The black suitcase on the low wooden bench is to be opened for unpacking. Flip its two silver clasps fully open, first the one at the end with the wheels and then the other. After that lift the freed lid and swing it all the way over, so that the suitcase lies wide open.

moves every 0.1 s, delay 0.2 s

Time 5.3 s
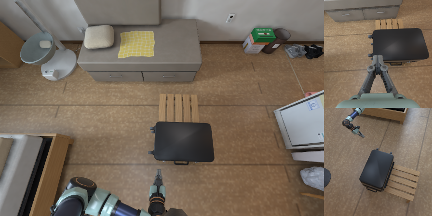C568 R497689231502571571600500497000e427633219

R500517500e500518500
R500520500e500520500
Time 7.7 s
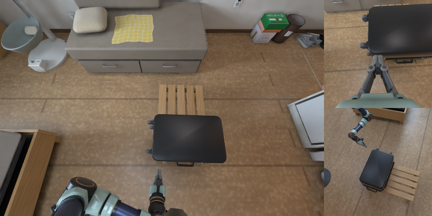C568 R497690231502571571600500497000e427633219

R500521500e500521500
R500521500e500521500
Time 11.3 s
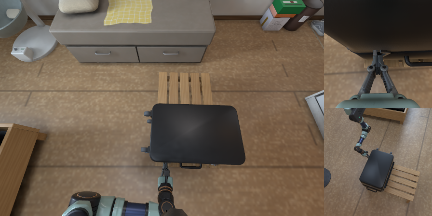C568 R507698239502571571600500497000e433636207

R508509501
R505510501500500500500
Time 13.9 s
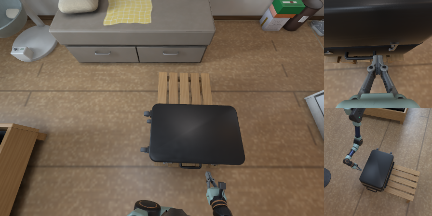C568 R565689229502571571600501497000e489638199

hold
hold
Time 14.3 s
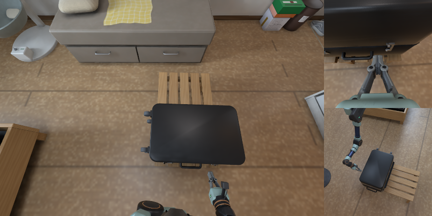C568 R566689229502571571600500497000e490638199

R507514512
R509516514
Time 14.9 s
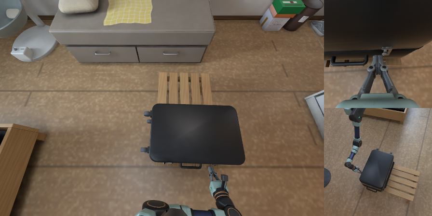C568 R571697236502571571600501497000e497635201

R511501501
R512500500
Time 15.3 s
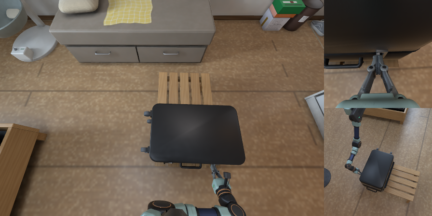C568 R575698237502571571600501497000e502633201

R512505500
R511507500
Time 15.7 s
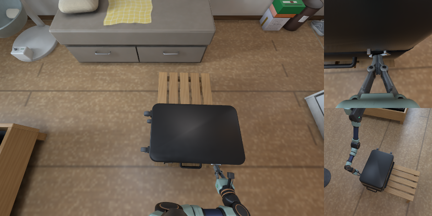C568 R580700237502570571600500497000e509630200

R502509501
R500507501
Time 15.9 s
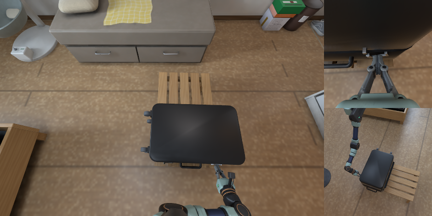C568 R581702237502571571600500497000e511628200

R500504500
hold
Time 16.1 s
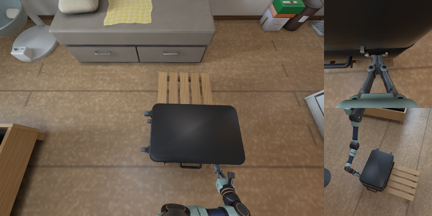C568 R581704237502570571600500497000e512627200

R499502501
hold
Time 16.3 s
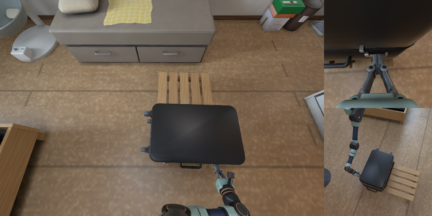C568 R581704236502571571600500497000e513627200

R499500500
R498494495
R496486489
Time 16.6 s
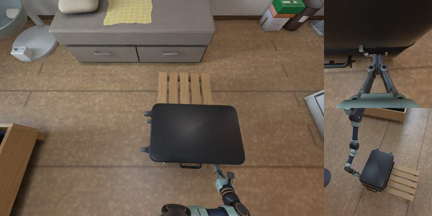C568 R581704236502571571600500497000e512627200

R491479484
R486474483500502500540
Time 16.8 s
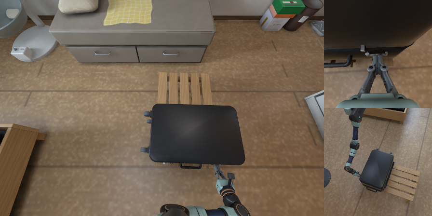C568 R581701234502571571600500497000e509629199

R478470486501507500540
R470468489501513501540
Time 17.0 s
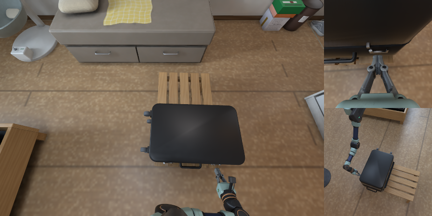C568 R578695230504571570600500495000e503633199

R463468492501516501540
R460469496501516500534
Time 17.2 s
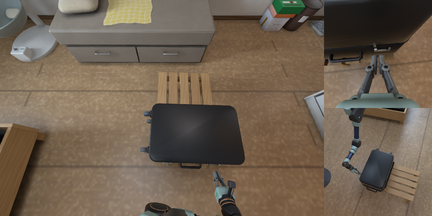C568 R572688228510571569599500486016e491637199

R458471500501517500500
R457474503501517500500
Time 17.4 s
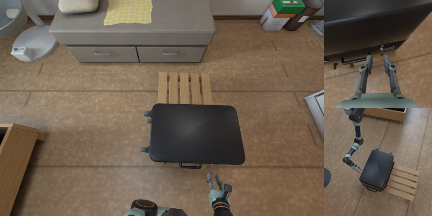C568 R566683226517571568597500477037e484639200

R456477505501516501500
R455479507501516501500
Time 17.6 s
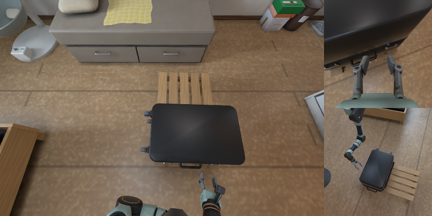C568 R554676227528571564592499461050e463642203

R453482510501517500500
R452484512501517500500
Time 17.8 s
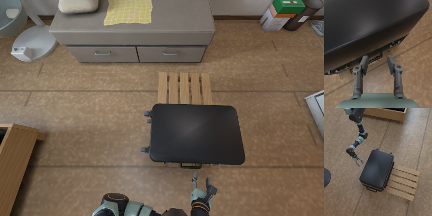C568 R545671228535572560587500450050e450641206

R452487512501517500500
R454487512501517500500
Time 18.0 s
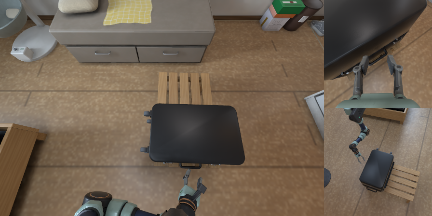C568 R534668230542572556580500439050e435637207

R461490511501514500500
R469493509501511499500
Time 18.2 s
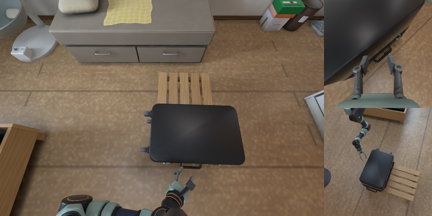C568 R524665233549572550571500429050e420630202

R474495508500509499500
R475496507500508500500
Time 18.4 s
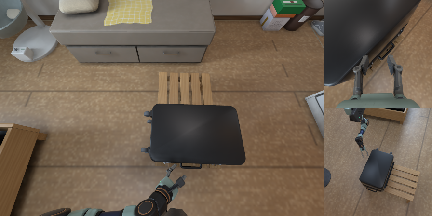C568 R517663235553571545564500424050e412624191

R479496506500507500500
R482497507501506500500
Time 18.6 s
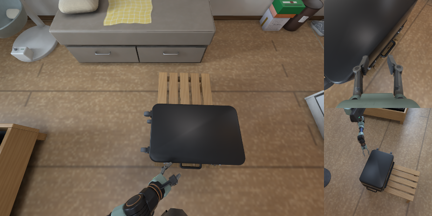C568 R512663236556572541560500420050e414619173

R484497507501506500500
R483497507500507500500
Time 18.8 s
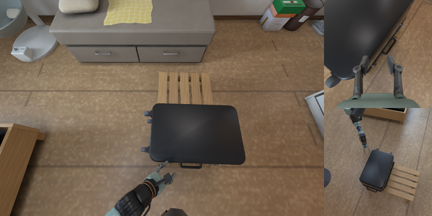C568 R508662238558572539556500417050e425617157

R483496508500507499500
R487496507501506499500
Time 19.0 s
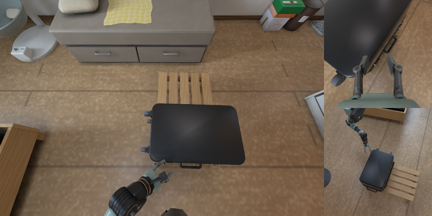C569 R504661239559572536552500415050e444617146

R493499504
hold
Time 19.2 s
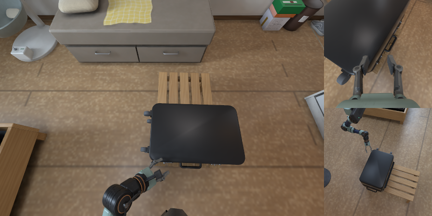C568 R501660240562570535549500413050e461619144

hold
hold
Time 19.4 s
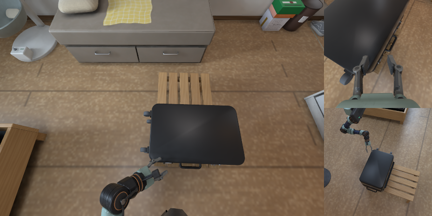C568 R500660241562571534548500412050e464619144

B499502497
B495510488
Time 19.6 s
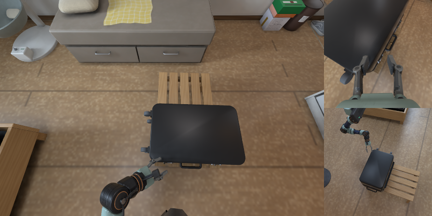C568 R500660241562571534548500412050e463620144

B491521475
B487533462
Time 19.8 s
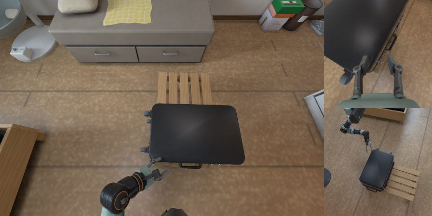C569 R501660241562571534548500412050e463620145

B483543451
B481551441
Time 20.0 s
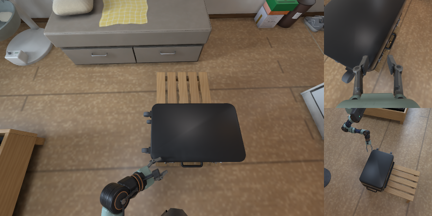C569 R500660241562571534548500412050e466619144

B479557434
B478560430
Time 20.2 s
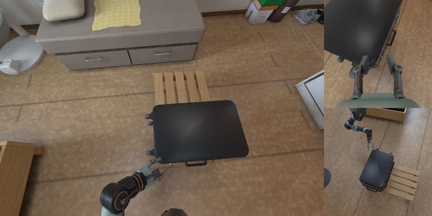C569 R500660241562571534548500412050e463619145

B478559431
B479557433
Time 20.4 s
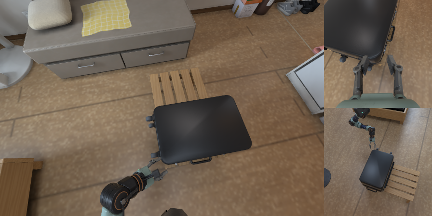C568 R500660241562571534548501412050e463619144

B481553438
B484545447
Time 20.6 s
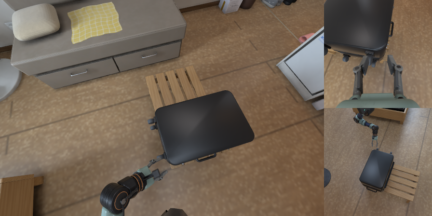C569 R500660241562571534548500412050e463619145

B486536456
B490526468
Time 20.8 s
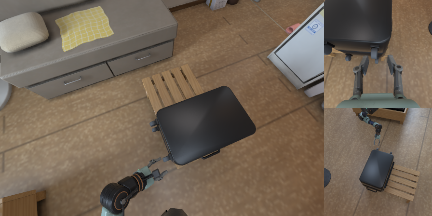C568 R500660241562571534548500412050e464619144

B494514483
hold
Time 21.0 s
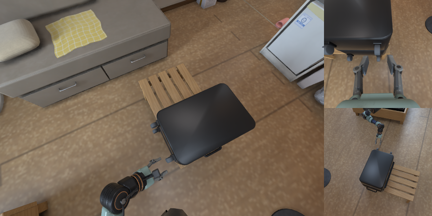C568 R500660241562571534548500412050e464619144

hold
hold
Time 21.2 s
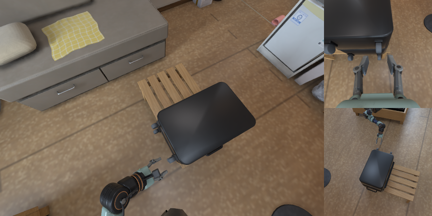C568 R500660241562571534548500412050e464620144

hold
hold
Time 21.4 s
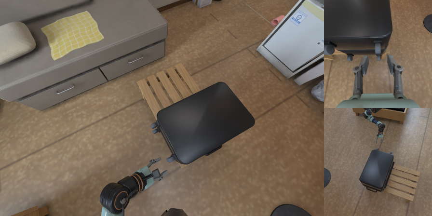C569 R500660241562571534548500412050e463620145

hold
hold
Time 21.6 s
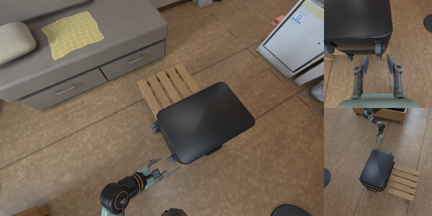C568 R500660241562571534548500412050e463620144

hold
R506507504
R513514508500501500500
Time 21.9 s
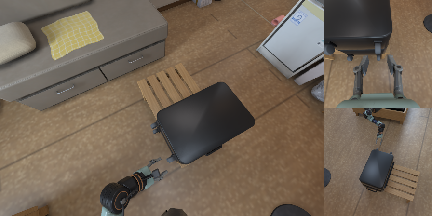C568 R500660241562571534548500412050e463620144

R516519510
R518520511
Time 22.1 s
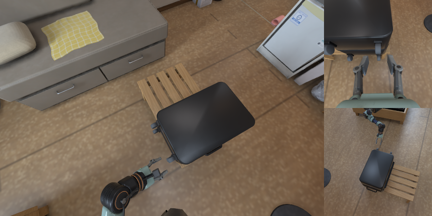C569 R502662242562571533547500412050e456621147

R519519509
R515516507500501500500
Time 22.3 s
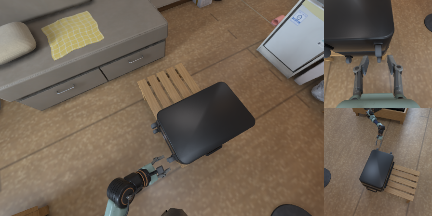C568 R506667244562571533547500412050e449624152

R512514506
R509510504
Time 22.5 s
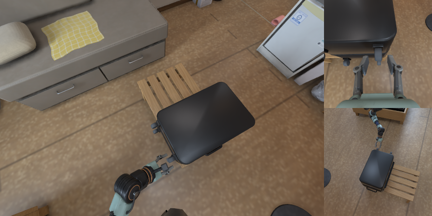C568 R510671246562571533547500411050e445626157

R505505502
hold
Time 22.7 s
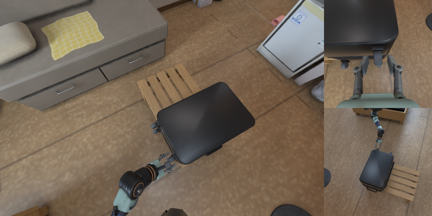C568 R512673247563571532546500411050e443627159

hold
R500500500500500499460
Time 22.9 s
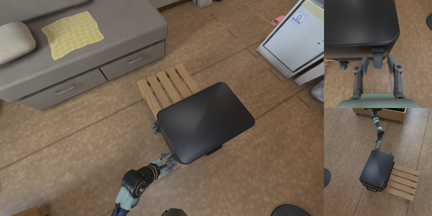C568 R513674248562571532546500411050e443628160

R500500500500500499460
R500500500500500500460
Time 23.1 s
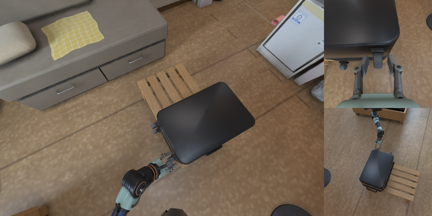C568 R513674247563571532546500411050e443628160

R500500500500500501463
hold
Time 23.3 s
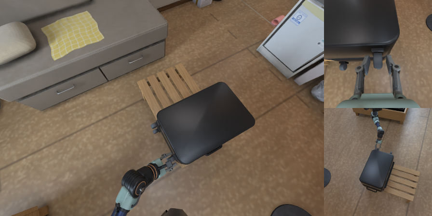C568 R513674247563570532546500411031e443627160

R500500500500500500500
hold
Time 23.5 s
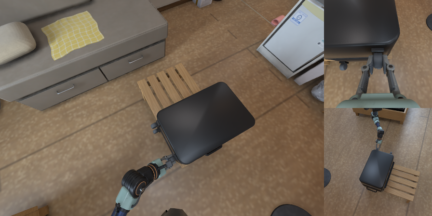C568 R513674248563571533546500411022e443627160

hold
R498493503498500497500
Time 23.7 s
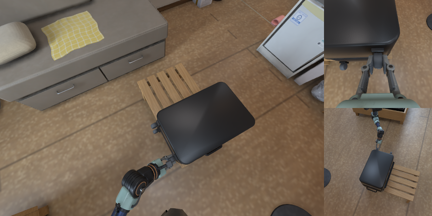C568 R513674248563571533546500411022e443627160

R497485506496500493500
R495476509494499490500
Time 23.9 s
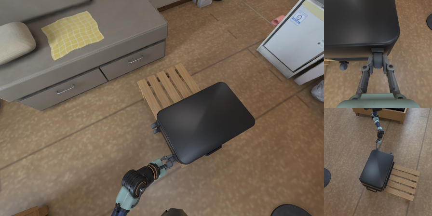C568 R512674248563571531546499411022e445628160

R494472512494498487500
R492467516492497485500
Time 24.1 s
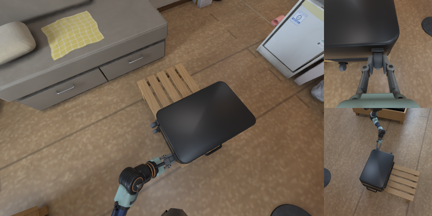C568 R511669249568568528545491411021e452629159

R491465519491496484500
R489465522491496483500
